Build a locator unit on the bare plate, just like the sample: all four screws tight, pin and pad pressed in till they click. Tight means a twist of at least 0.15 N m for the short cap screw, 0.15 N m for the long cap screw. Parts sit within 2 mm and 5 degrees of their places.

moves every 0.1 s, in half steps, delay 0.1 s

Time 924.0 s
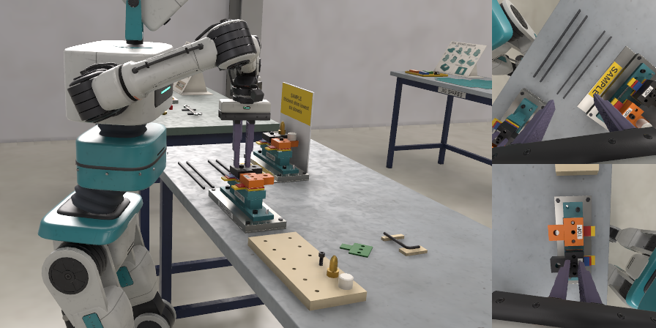C516 R503610615500600500406500465018e495526542 L504603673500600500538500593087e469550738

R500502500500390500500
R500500500500390500500
R500500500500390500500
R500500498500390500500
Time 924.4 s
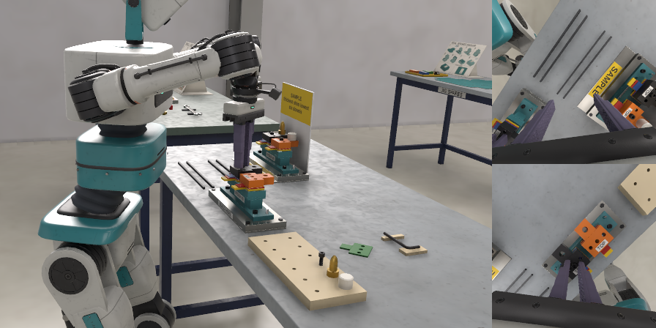C516 R503610615500600500465500406018e497532541 L504603673500600500538500593087e469550738

R500500500500390500500
R500502500500390500500
R500500500500392500500
R500500500500392500500
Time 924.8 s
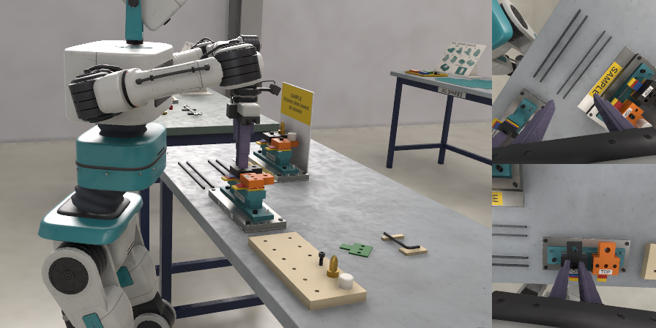C516 R503610615500600500546500411018e498536540 L504603673500600500538500593087e469550738

R500500500500390500500e502508500
R500500500500390500500
R500500500500390500500
R500500500500390500500
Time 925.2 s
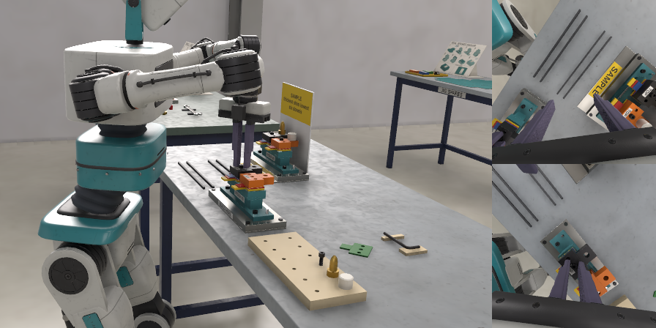C516 R503610615500600500597500477018e499539540 L504603673500600500538500593087e469550738

R500500500500390500500
R500500500500390500500
R500502500500390500500
R500500500500390500500
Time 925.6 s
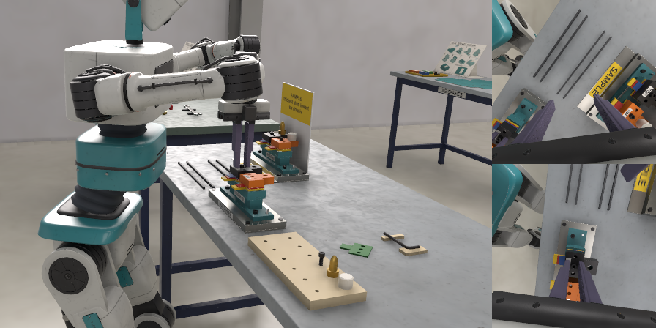C516 R503610615500600500582500558018e500543540 L504603673500600500538500593087e469550738

R500500500500390500500
R500500500500392500500
R500500500498398500500
R500500500498410500482
